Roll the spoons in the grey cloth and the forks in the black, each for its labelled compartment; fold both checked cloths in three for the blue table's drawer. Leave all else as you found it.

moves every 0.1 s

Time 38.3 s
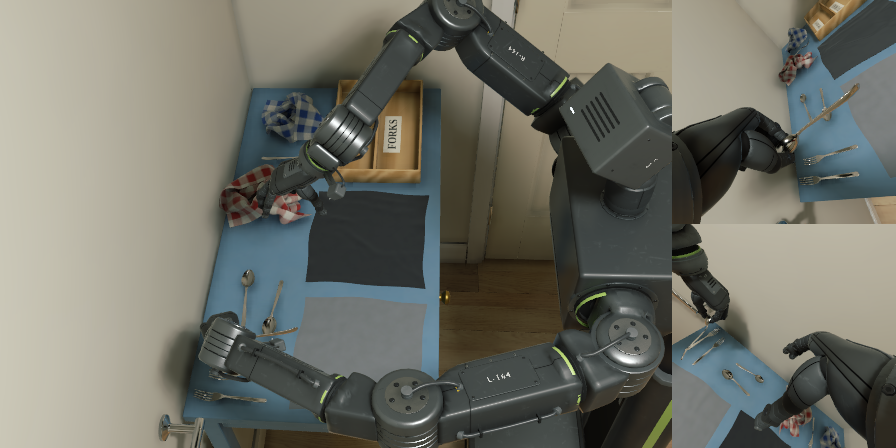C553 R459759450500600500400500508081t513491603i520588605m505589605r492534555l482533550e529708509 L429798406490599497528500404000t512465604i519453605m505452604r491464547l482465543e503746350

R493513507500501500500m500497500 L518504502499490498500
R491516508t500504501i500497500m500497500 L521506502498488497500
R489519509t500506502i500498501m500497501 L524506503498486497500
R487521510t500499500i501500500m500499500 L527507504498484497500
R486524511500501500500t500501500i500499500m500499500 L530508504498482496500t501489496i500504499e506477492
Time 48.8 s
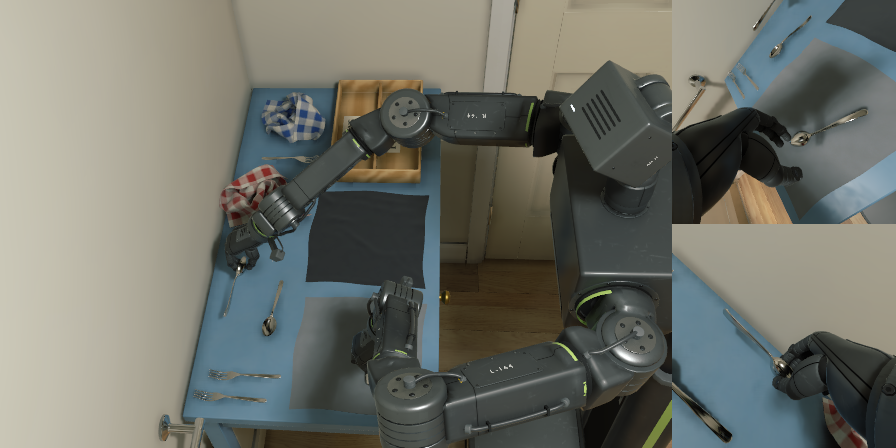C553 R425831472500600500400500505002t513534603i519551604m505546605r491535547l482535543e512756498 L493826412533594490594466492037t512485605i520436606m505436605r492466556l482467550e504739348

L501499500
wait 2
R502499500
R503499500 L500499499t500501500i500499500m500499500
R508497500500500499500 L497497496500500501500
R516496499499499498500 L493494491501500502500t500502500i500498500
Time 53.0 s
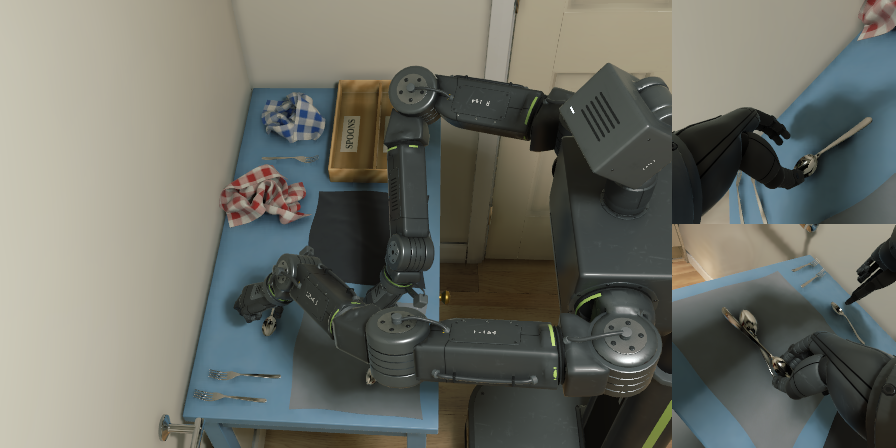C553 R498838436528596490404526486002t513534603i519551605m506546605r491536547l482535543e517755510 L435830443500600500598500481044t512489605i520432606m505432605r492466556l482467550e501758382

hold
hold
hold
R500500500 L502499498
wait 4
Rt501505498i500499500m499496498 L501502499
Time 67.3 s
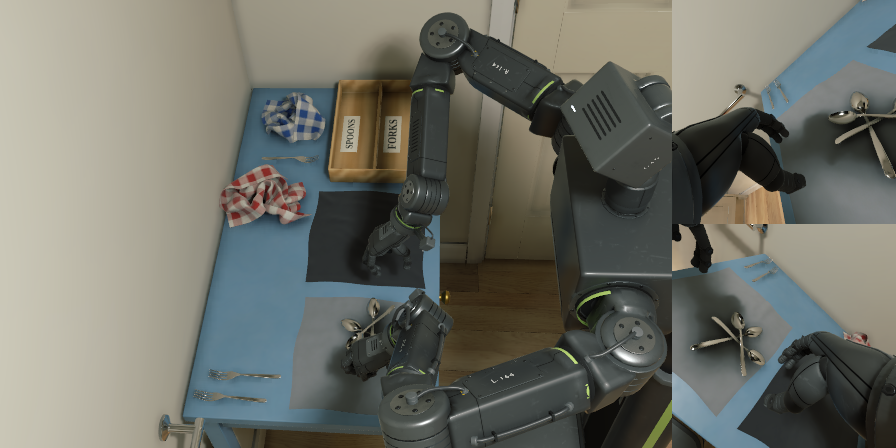C553 R500821460517598491402517500044t512511605i520567605m505568605r492533555l482533550e532743531 L488825409500600500600500501053t512494604i520428605m506429605r491466555l482468550e505743344

hold
hold
hold
hold
hold
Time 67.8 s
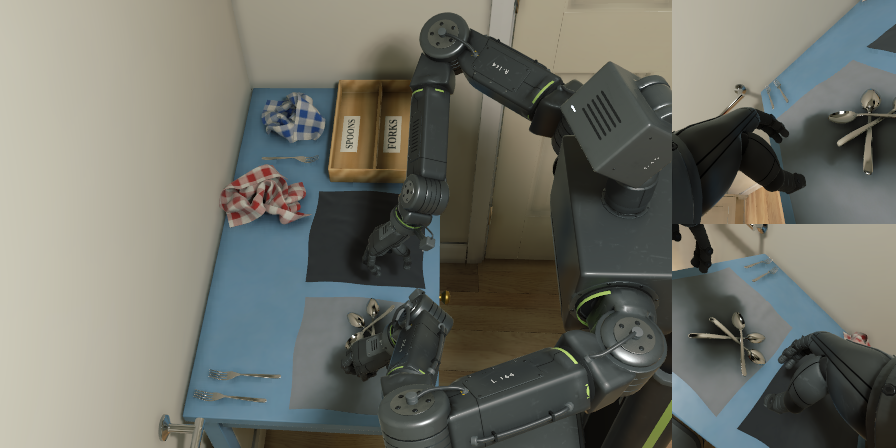C553 R500821460517598491402517500044t512511605i520567605m505568605r492533555l482533550e532743531 L488825409500600500600500501053t512494604i520428605m506429605r491466555l482468550e505743344

hold
hold
hold
hold
hold
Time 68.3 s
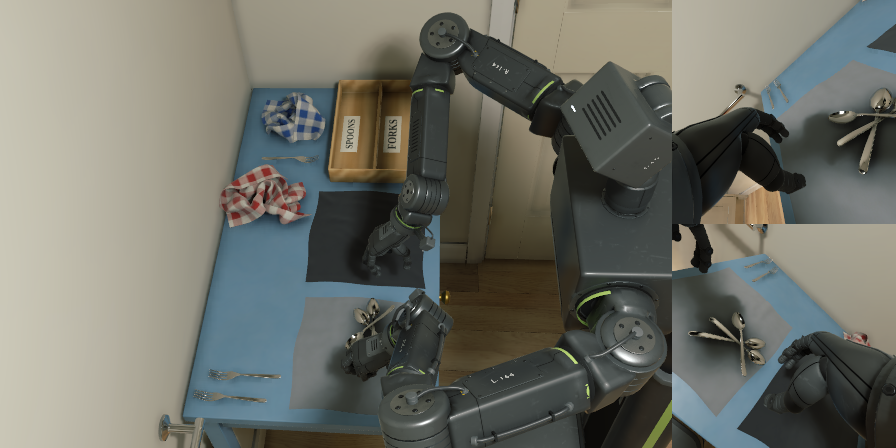C553 R500821460517598491402517500044t512511605i520567605m505568605r492533555l482533550e532743531 L488825409500600500600500501053t512494604i520428605m506429605r491466555l482468550e505743344

hold
hold
hold
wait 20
Li500498500m500499500
Lt501505501i499493501m499496501r500501507l501500502
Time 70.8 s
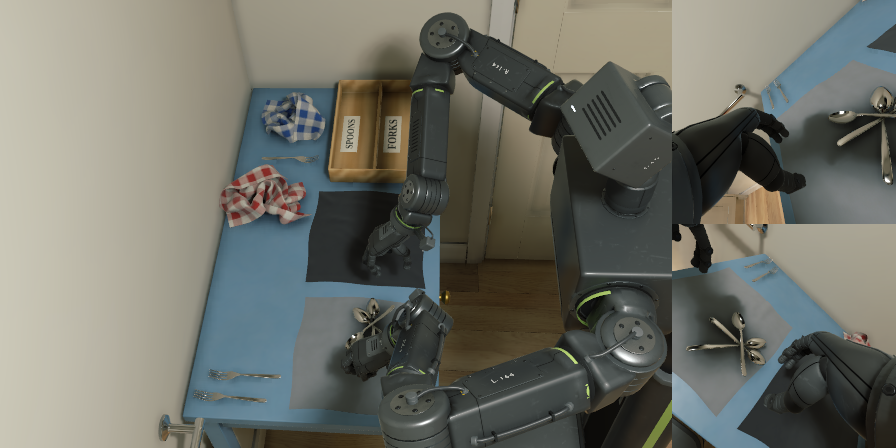C553 R500821460517598491402517500044t512511605i520567605m505568605r492533555l482533550e532743531 L488825409500600500600500501053t512494604i520428605m506428605r491466555l482468550e505743344

Lt501511500i498490501m499490501r500498525l501501515
Lt500515499i498486499m498485500r498474544l499487536
Lt500512498i498492499m498486499r498451540l495459538
Li499493498m499491499r497450523l493447522
Lr500465504l495461504
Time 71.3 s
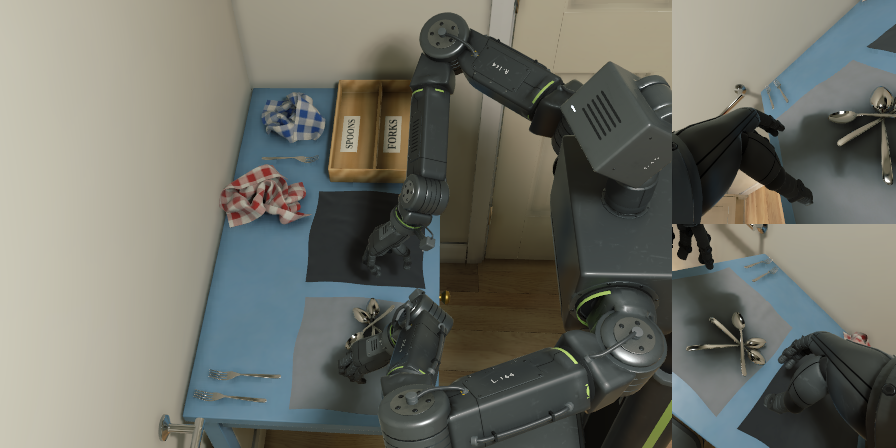C553 R500821460517598491402517500044t512511605i520567605m505568605r492533555l482533550e532743531 L488825409500600500600500501081t512509603i518413605m503412605r489426604l478434592e505743344

Lr501484498l499481495
Ll500491496
hold
hold
hold
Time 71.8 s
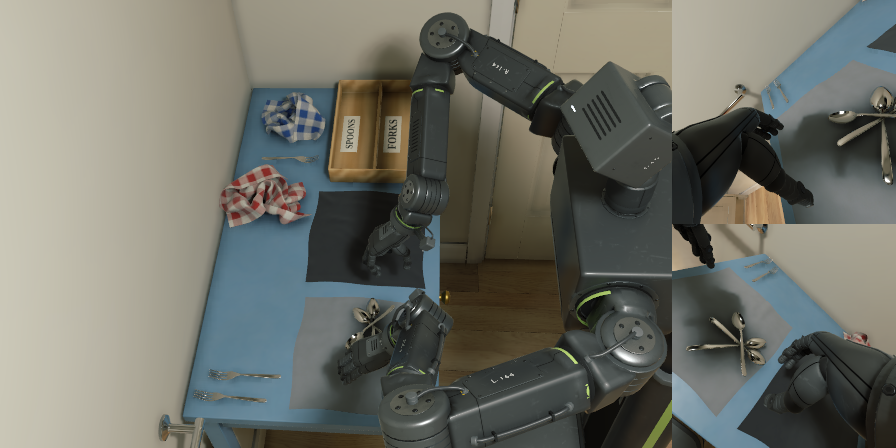C553 R500821460517598491402517500044t512511605i520567605m505568605r492533555l482533550e532743531 L488825409500600500600500501081t513510603i518411604m503411605r490411602l476412586e505743344

Rt500497501i500505501m500502501r500500502
Rt500490501i499510501m499508501r500500516l501497507
Rt501483500i499517500m499516501r498511536l500503526
Rt501482498i498516498m498519499r497541545l497526540
Rr496555531l493552530
Ri499505498r499541513l492549512
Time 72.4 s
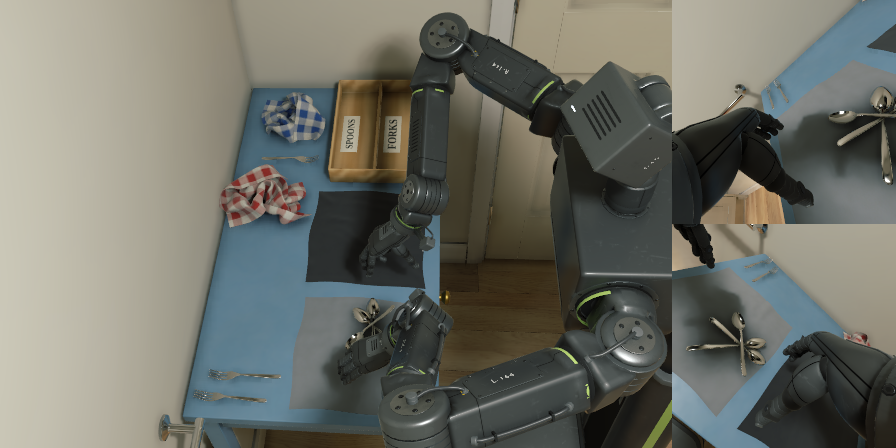C553 R500821460517598491402517500081t513492604i518586605m504587606r488566603l477554591e532743531 L488825409500600500600500501081t513510603i518411604m503411605r490411602l476412586e505743344

Ri500503499r501519500l499530497
Rm500501500r501509498l501511495
Rl501506496
hold
hold
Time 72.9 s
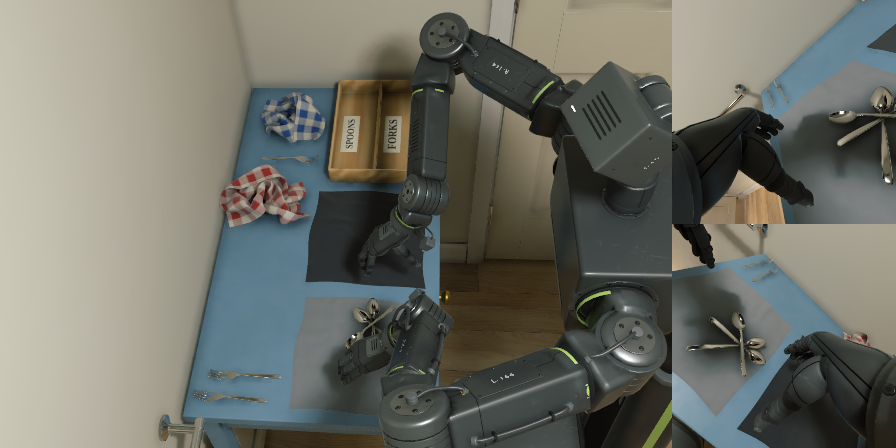C553 R500821460517598491402517500081t513490603i518589604m503590605r489590602l477585587e532743531 L488825409500600500600500501081t513510603i518411604m503411605r490411602l476412586e505743344

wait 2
R501500500
R501500501 L501499501499502500500
R501500503 L501499503499504500500
R501499504 L500499505499506499500
R501499506500501500500 L500500507499508499500
R501499507 L501500508498510498500
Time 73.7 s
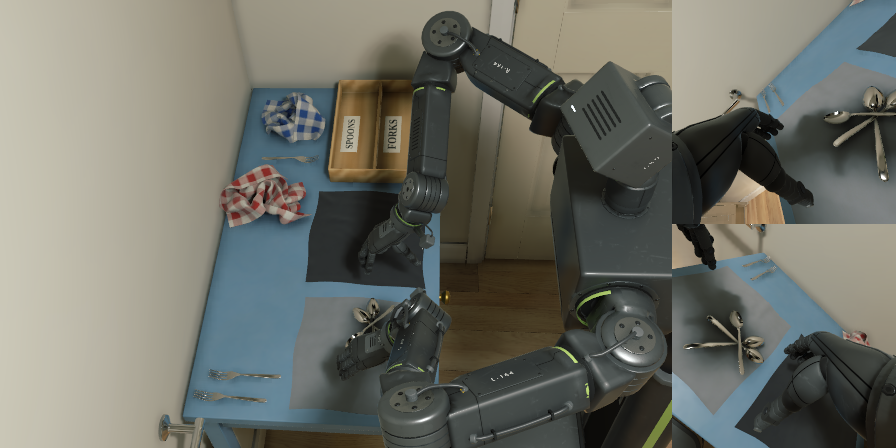C553 R500821461517598491402517500081t513490603i518589604m503590605r489590602l477585587e533743532 L488825410501600499600499494081t513510603i518411604m503411605r490411602l476412586e505742344

R501499508 L501500510498512498500
R501498509 L501499511497513498500e498492508
R501498511500501500500 L501499513497515498500e498492508
R501498512 L501499514497516497500e498491510
R501498513500501500500 L501499515497518497500e498491510
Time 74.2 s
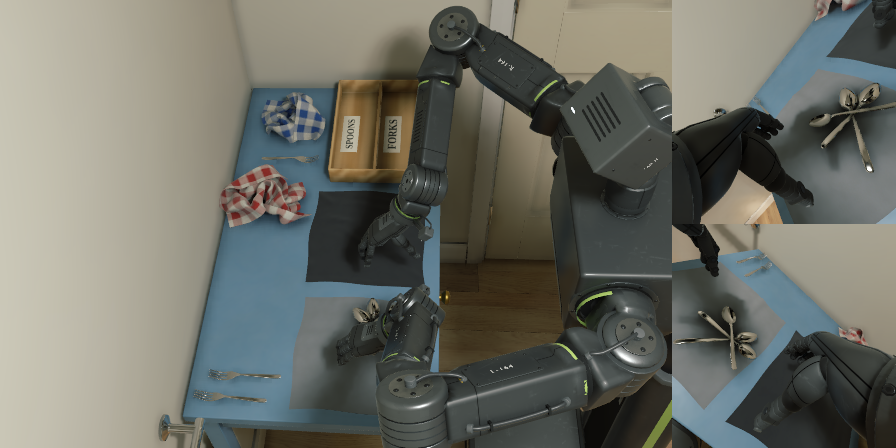C553 R500821466517598491402517501081t513490603i518589604m503590605r489590602l477585587e537743535 L488825415504600493596494474081t513510603i518411604m504411605r490411602l476412586e504739347

R501499514500501500500 L501499516497519497500
R501499515 L501499517497520496500
R501499515500501500500e514504510 L501499518496521496500
R502498516e515506511 L501499519496522496500e498496512
R502498516500501500500e518507511 L502499519496522496500e497501510
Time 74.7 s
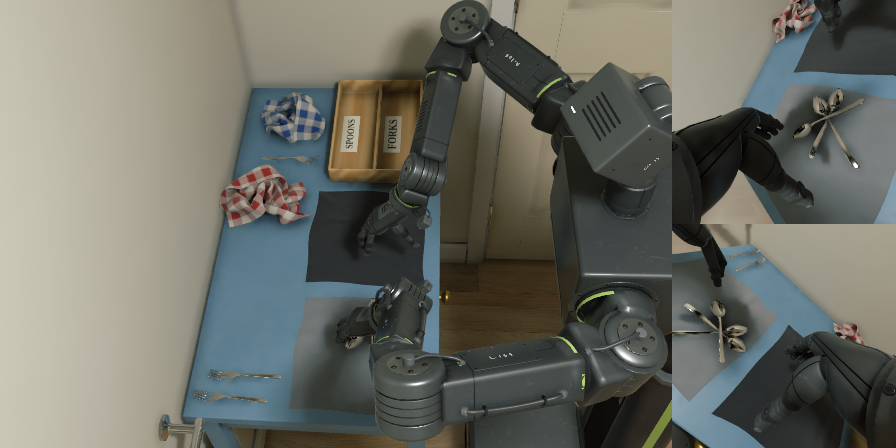C553 R500820472517598490402518503081t513490603i518589604m503590605r489590602l477585587e543744540 L488825423507599486584487447081t513510603i518411604m504411605r490411602l476412586e503736353

R502498516501502500500e516505511 L502499519496523496500
R501498516 L501499519496523496500
R501498516 L501499520496523496500
R501498517500501500500 L501499520496523496500
R501498517 L502499520496523496500e498497519
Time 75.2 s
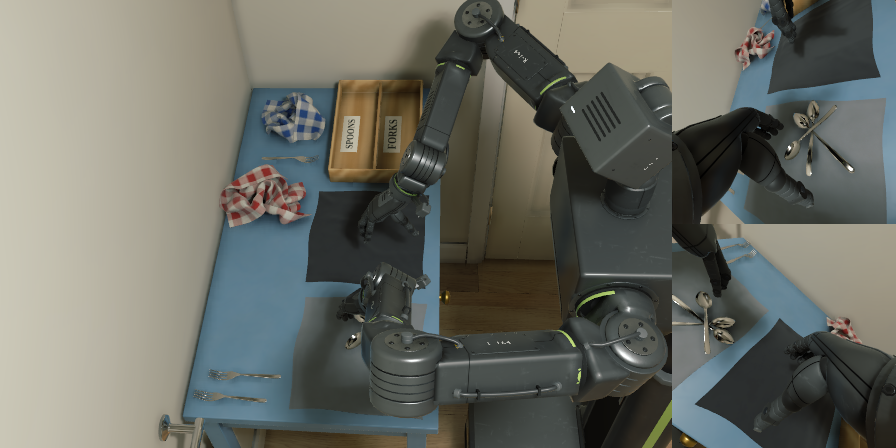C553 R500820480517598490402518505081t513490603i518589604m503590605r489590602l477585587e550745544 L488825431507597477560478423081t513510603i518411604m504411605r490411602l476412586e502734360

R501498516500501500500 L502499519497523496500e497505515
R501498515500501501500 L502499519497522496500e497508513
R501498515 L502499518497522496500e497512512
R501499515500502500500 L502500517496521496500e496519513
R501499515e514505505 L502500517496521497500e496524510
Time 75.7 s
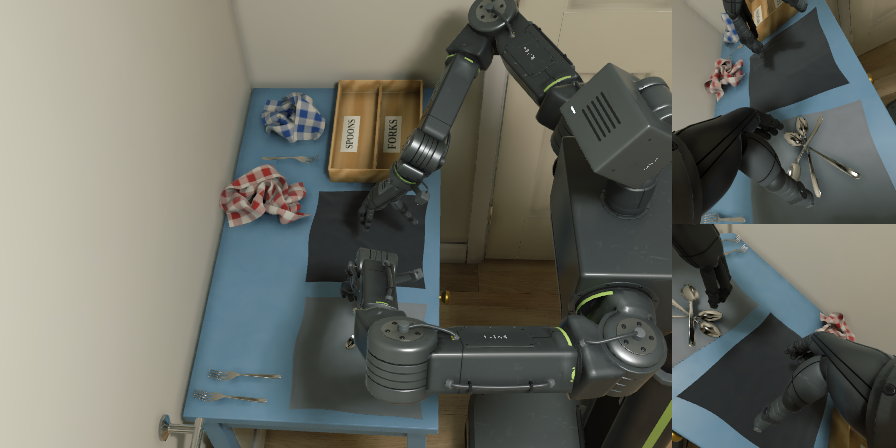C553 R500819487517598490402517506081t513490603i518589604m503590605r489590602l477585587e557746547 L489825439504595470532470410081t513510603i518411604m504411605r490411602l476412586e501737366

R501498513 L502500516497520497500e497523508
R502499512501501500500 L502500514497518497500e498519510
R501498511 L502499513497517497500
R502498511 L502499512497515497500
R501498510500501500500 L501499511498514498500
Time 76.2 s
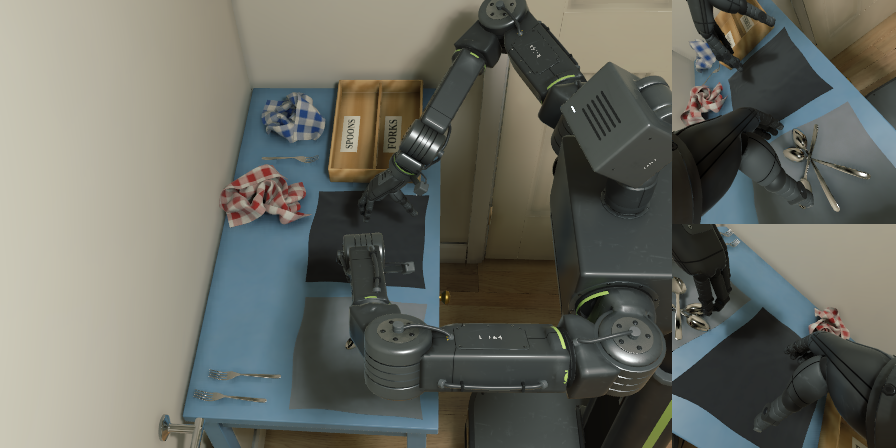C553 R500819492517598490402517508081t513490603i518589604m503590605r489590602l477585587e562747549 L489825445500594465506465407081t513510603i518411604m504411605r490411602l476412586e500745371

R501498508 L501500509498512498500
R501499506 L501499508498510499500
R501499505 L502499506499508499500
L502499504499506499500
R501499502 L501500502500504499500
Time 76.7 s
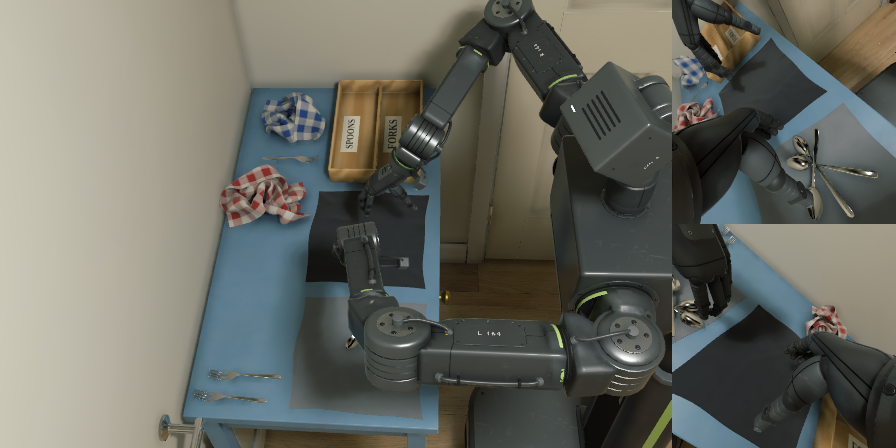C553 R500819495517598490402518508081t513490603i518589604m503590605r489590602l477585587e565747550 L489825448497593463493462408081t513510603i518411604m504411605r490411602l476412586e500747375

L500502501
L501504500500501500500
L501509499
L501512499
L501516499
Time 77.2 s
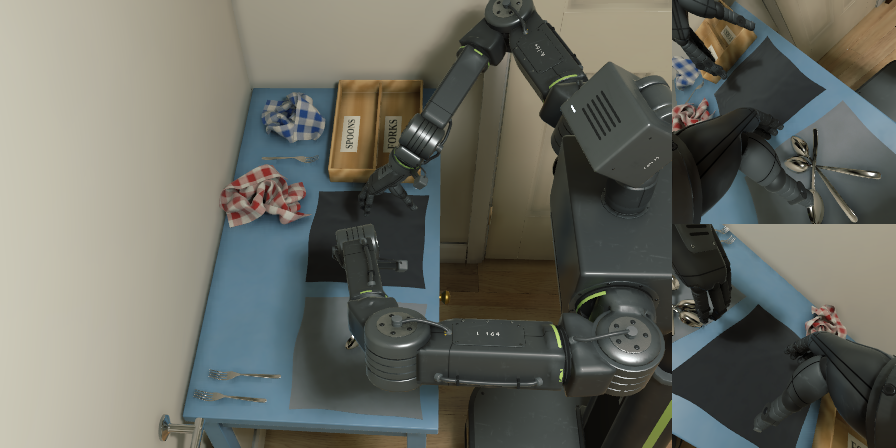C553 R500819495517598490402518508081t513490603i518589604m503590605r489590602l477585587e565747550 L489828449497593462492462408081t513510603i518411604m504411605r490411602l476412586e500749376

L501517499
L501518499
L501517499
L501513499
L501509499
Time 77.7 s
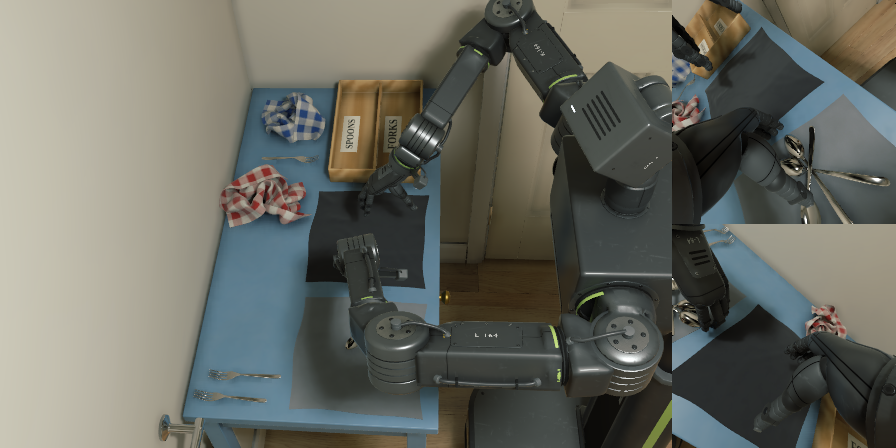C553 R500819495517598490402518508081t513490603i518589604m503590605r489590602l477585587e565747550 L489835449497593462492462408081t513510603i518411604m504411605r490411602l476412586e501754378

hold
hold
L501500499
Le500498502
hold
hold
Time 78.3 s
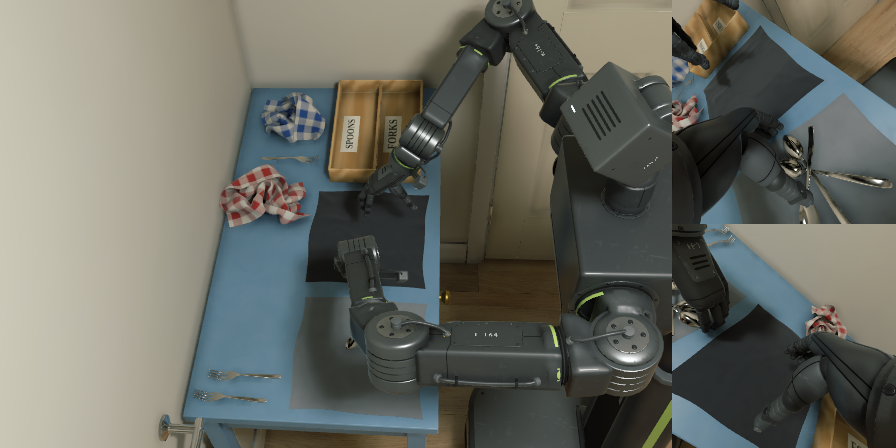C553 R500819495517598490402518508081t513490603i518589604m503590605r489590602l477585587e565747550 L489836449497593463492462408081t513510603i518411604m504411605r490411602l476412586e501754378

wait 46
L501499498
hold
L501499496
L500499495
L500499494
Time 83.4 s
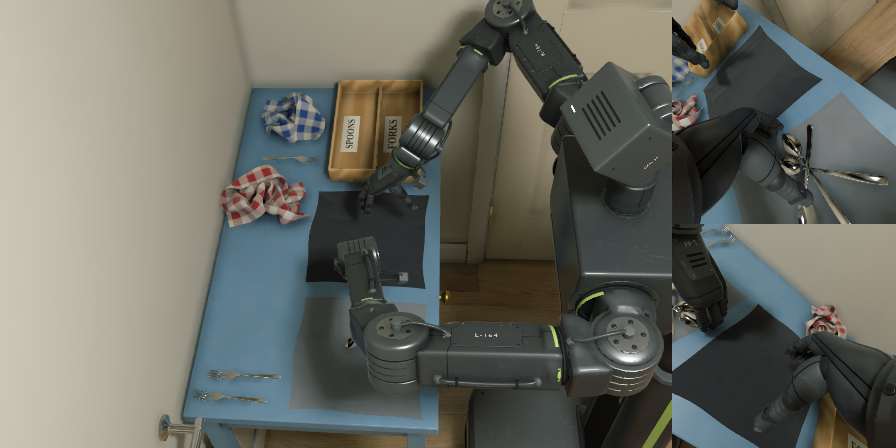C553 R500819495517598490402518508081t513490603i518589604m503590605r489590602l477585587e565747550 L489836448497593463492462408081t513510603i518411604m504411605r490411602l476412586e500754377

L500500493
L501500492
L501500491
L501499490
L500499489
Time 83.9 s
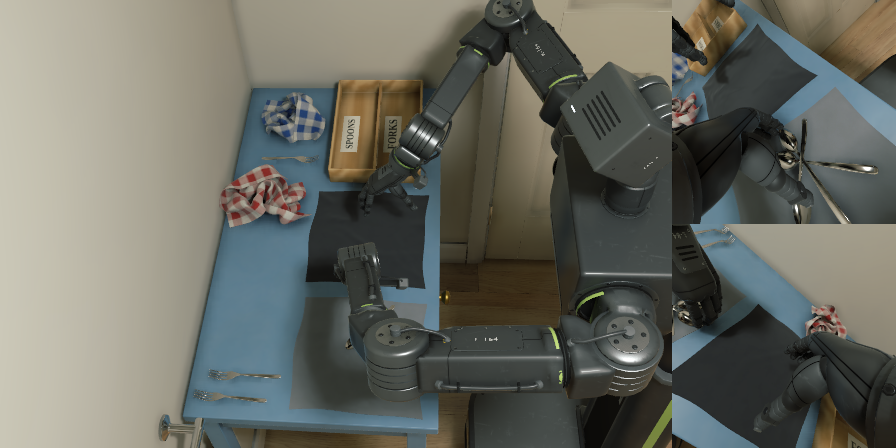C553 R500819495517598490402518508081t513490603i518589604m503590605r489590602l477585587e565747550 L489836445497593463492462408081t513510603i518410604m504410605r490411602l476412586e500754375

L500499489
L500499488
L501499488
L501499488
L501500488
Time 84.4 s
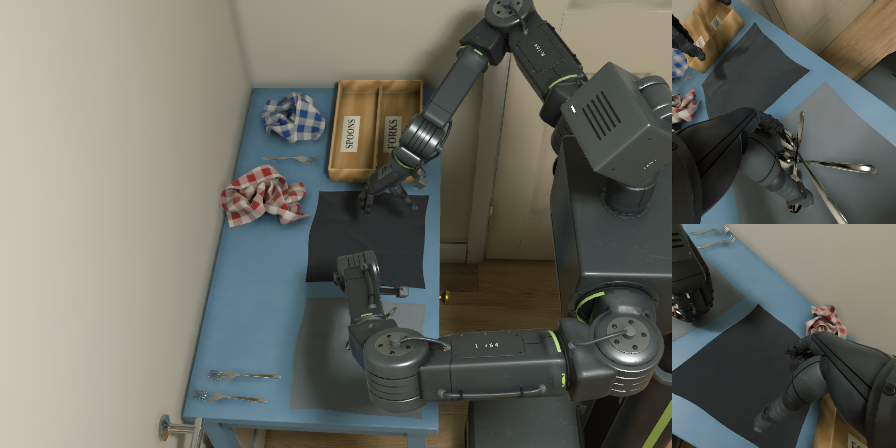C553 R500819495517598490402518508081t513490603i518589604m503590605r489590602l477585587e565747550 L489836440497593463492462408081t513510603i518410604m504410605r490411602l476412586e500753370

L500500488
L500500488
L500499489
L500499489e500496494
L500499490
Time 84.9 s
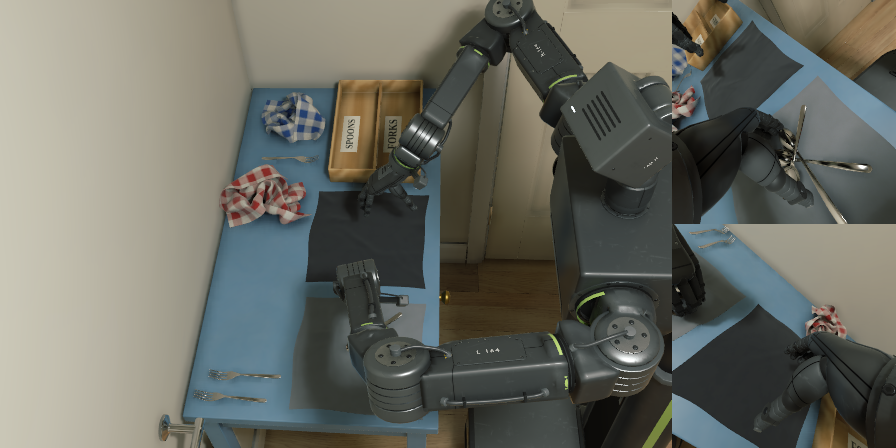C553 R500819495517598490402518508081t513490603i518589604m503590605r489590602l477585587e565747550 L488836436497593463492463408081t513510603i518410604m503410605r490411602l476412586e500753366

L500499490
L501500491
L501500492
L501500494
hold
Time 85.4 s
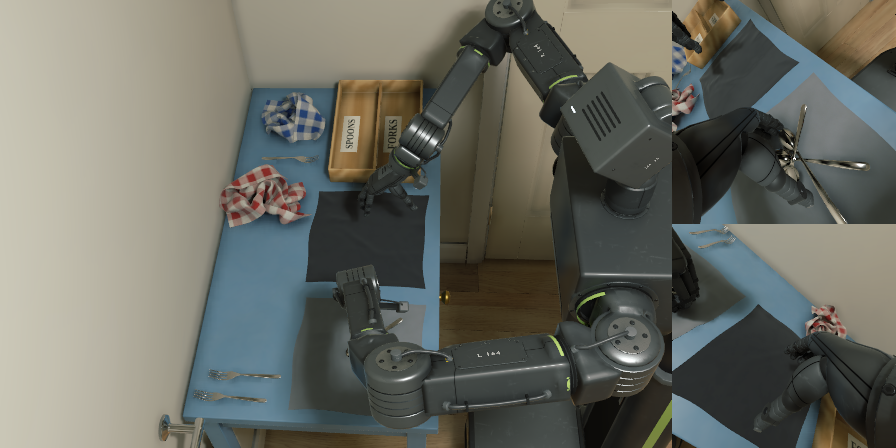C553 R500819495517598490402518508081t513490603i518589604m503590605r489590602l477585587e565747550 L488836433497593463492463408081t513510603i518410604m503410605r490411602l476412586e500751364

L501499497
hold
Li500501500
hold
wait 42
L501498501
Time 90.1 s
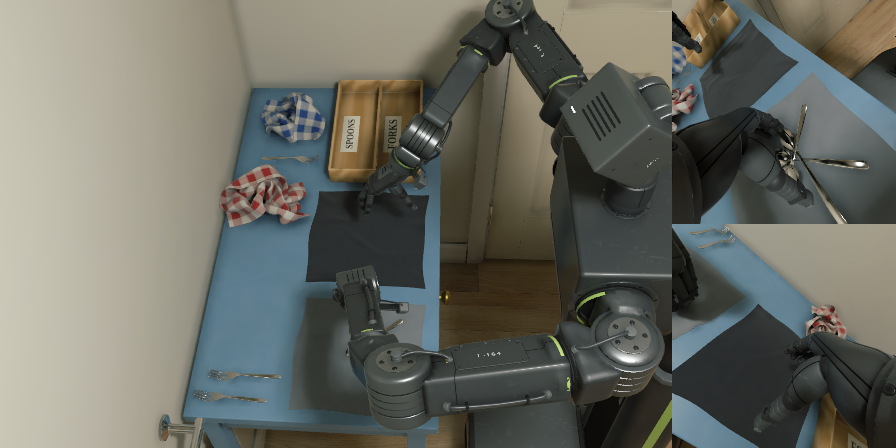C553 R500819495517598490402518508081t513490603i518589604m503590605r489590602l477585587e565747550 L488836432497593463492462408081t513510603i518411604m503410605r490411602l476412586e500751363

L501495502
L501492504
L501490504
L501488502501498500500
L500486497503496500500
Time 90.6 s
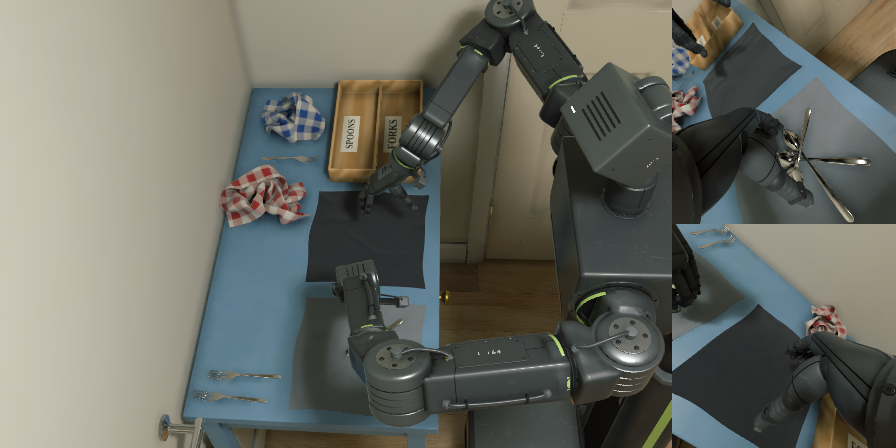C553 R500819495517598490402518508081t513490603i518589604m503590605r489590602l477585587e565747550 L488833434497593463492463408081t513510603i518411604m503410605r490411602l476412586e500750364

L499484492505491500500
L498483487507487500500
L498483485509484500500
L497484483510482501500
L498487483509482501500e508489469
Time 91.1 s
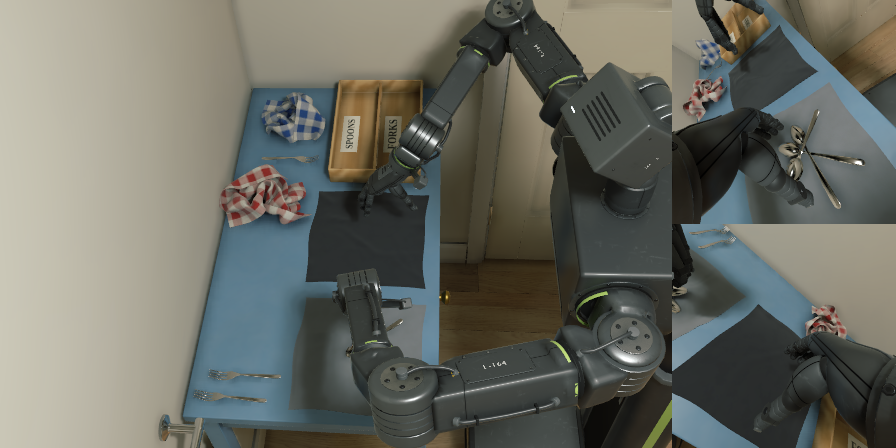C553 R500819495517598490402518508081t513490603i518589604m503590605r489590602l477585587e565747550 L487826430502596472510472404081t513510603i518411604m503410605r490411602l476412586e502746354

L497489483508482501500t500498501i500502501m500503500r500502500l500502501
L497492484506483501500
L497495484505483501500t500495501i500505501m500503500r500503500
L497497484505482502500t500494501i500505501r499504500l500502501
L497498483504481502500t500490502i500506502m500502501r499506500l500504502
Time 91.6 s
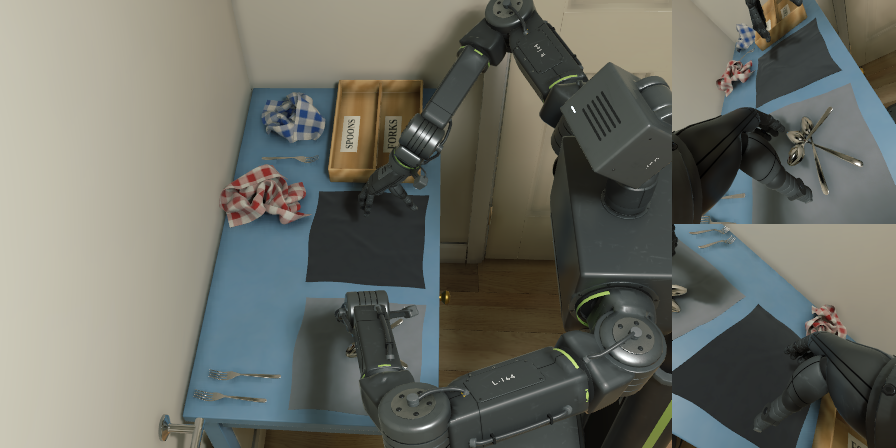C553 R500819495517598490402518508081t513490603i518589604m503590605r489590602l477585587e565747550 L486823423506598483535482408078t513506604i518416605m504413605r490414602l476414587e506744343

L497498483504481502500t500497500i500503500m500506500r500504500l500501501
L496498483504481502500t500496500i500502500m500502500r500505500l500504502
L496498483504482503500t500501499i500499499m500501500r500502500l501504502
L496498484503482503500t500496500i500503500m500505500r500505500l501503502
L498499486503484502500t500496500i500504500m500505500r500505500
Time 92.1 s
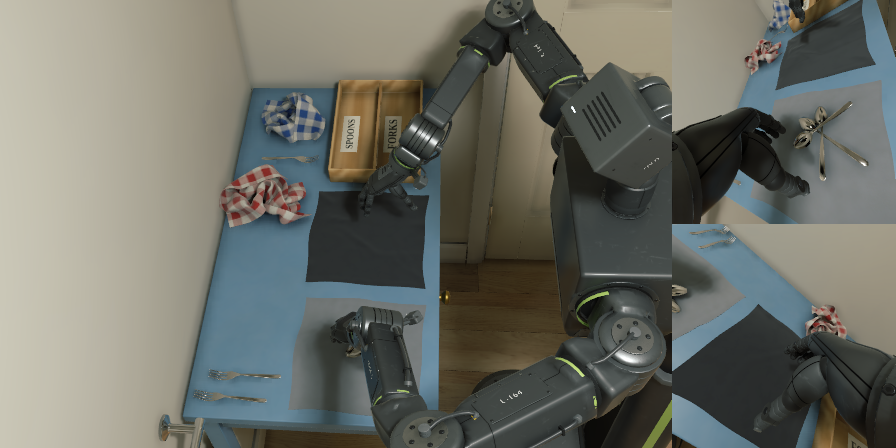C553 R500819495517598490402518508081t513490603i518589604m503590605r489590602l477585587e565747550 L484823417506599490559488420070t513501604i518419605m504417605r489420602l477419590e509746335

L498499488502487501500t500495500m500507500r500505500l500504502
L498499491502490501500t500496500i500504500m500505500r500505500l500505502
L499499494501493501500t500496500i500504500m500505500e502501497
Li500504500m500504500e501500498
L501500498i501500500m500501500
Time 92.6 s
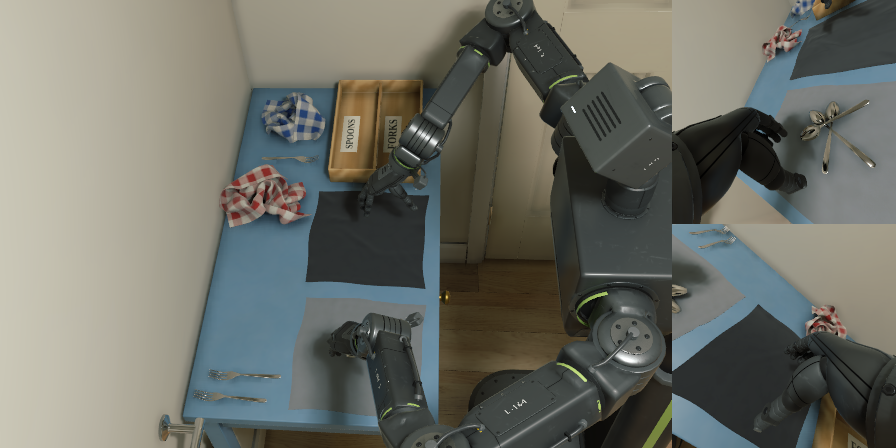C553 R500819495517598490402518508081t513490603i518589604m503590605r489590602l477585587e565747550 L483822413506600494570491429055t513494605i517426606m504426605r489427602l477425592e511748331

R501499500 Lt500493500i500502500m500502500
Lt500499500i500500499m500501500
Lt500495500i500503500m500502500
Lt500503500i500501500m500501500l499499499
L501500500500499500500t500505500i500498500m500498500r500498500l500498499
L502500501500497501500
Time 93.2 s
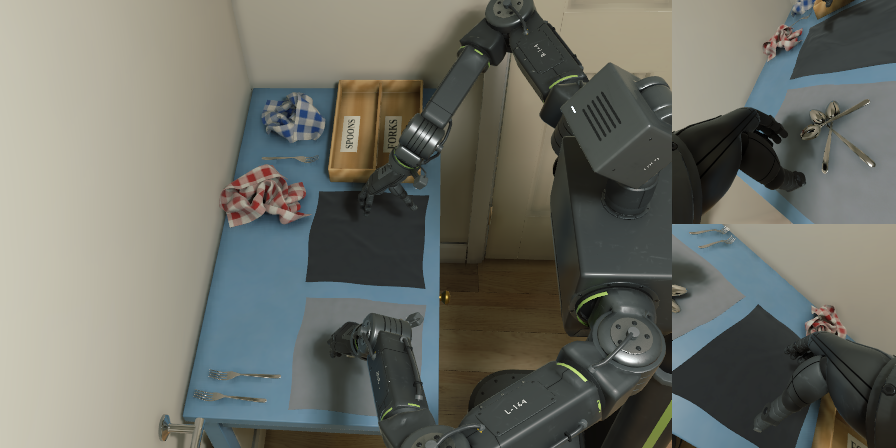C553 R500819495517598490402518508081t513490603i518589604m503590605r489590602l477585587e565747550 L483823413506600494571491430053t513493605i518427605m504427605r489427602l477426592e511748331

L503501503499495502500t500506500i500496500m500496500r500496500l500496499
L505503505497491504500m500497500
L507505507496488505500t500505500i500496500m500495500r500496500l499494498
L508507509495485506500r500497500
L509507510495482507500t500504500i500496500m500496500r500496500l500495498
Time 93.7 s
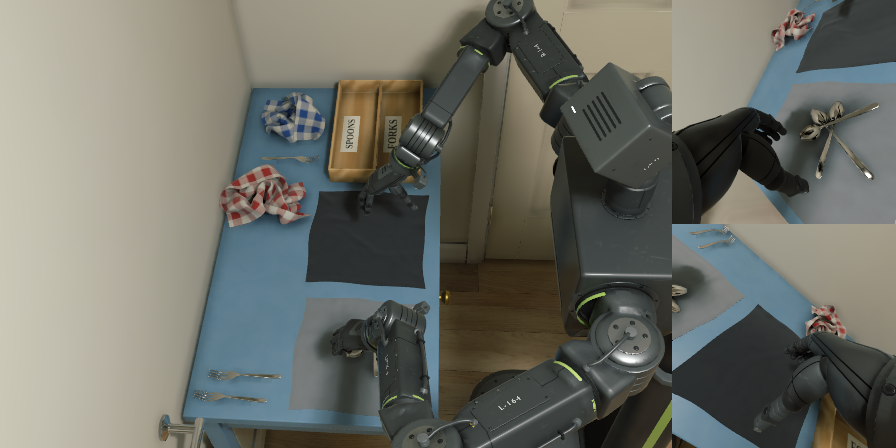C553 R500819495517598490402518508081t513490603i518589604m503590605r489590602l477585587e565747550 L485824416502599489581493442065t513500605i518422605m504421605r489422602l477421590e509751335

L510508511495480508500t500503500i500497500m500497500r500497500e487515531
L511509512495479509500t500504500i500496500m500496500r500495500l500497498e485510539
L511510513494479509500i500497500e483501547
L511510513494479509500t500504500i500496500m500496500r500496500l500497498e482487557
Re500502500 L510510513494480508500e484471570
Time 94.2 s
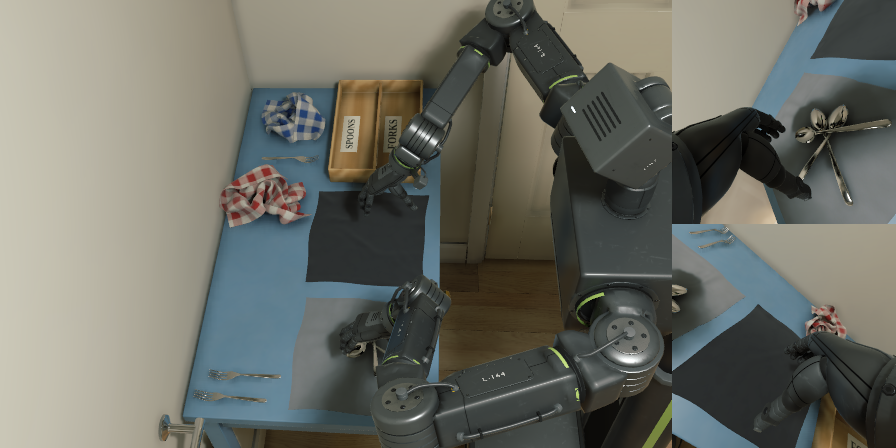C553 R500819495517598490402518508081t513490603i518589604m503590605r489590602l477585587e565747550 L489829421494598481595500470077t512505605i518416605m504416605r489416602l477419589e503754351

L509510511494482507500t500504499i500496500m500496500r500496500l499495497e489461574
L507509509495484507500m500497500l499495497e496464572
L506509506496487506500t500504499i500496499m500495500r500495500l499495497e501475559
L504509504497490504500r500497500l499495497e503485543
L503508501498494502500e503496527
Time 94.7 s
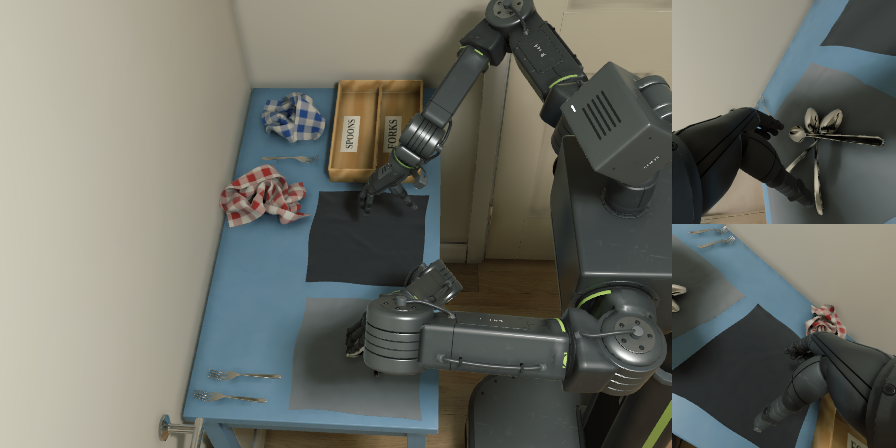C553 R500819495517598490402518508081t513490603i518589604m503590605r489590602l477585587e565748550 L491833424491596474599507489081t512510603i518411604m504410605r489410602l477416588e501742378

L502508500e502501516
L502509499
L502510499
L501510499
L501510499500500499500
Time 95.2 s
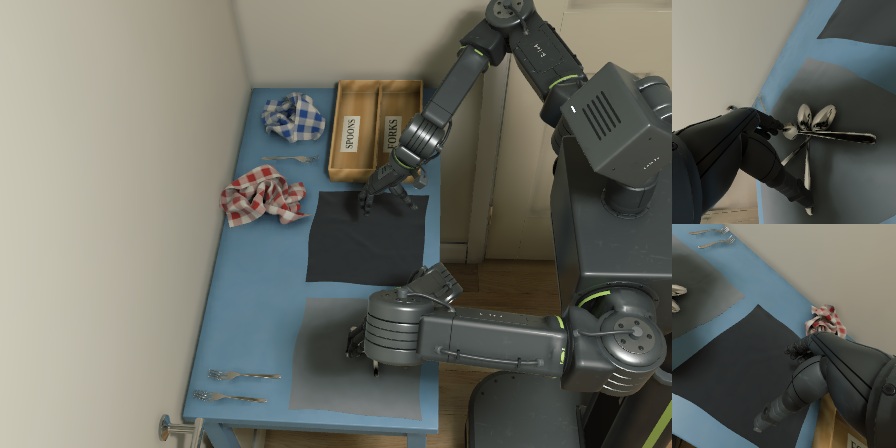C553 R500819495517598490402518508081t513490603i518589604m503590605r489590602l477585587e565748550 L491837424491596473599507491081t512510603i518410604m504410605r489410602l477415587e501744382

L501509499
L501508499
L501506499
L501505499
hold
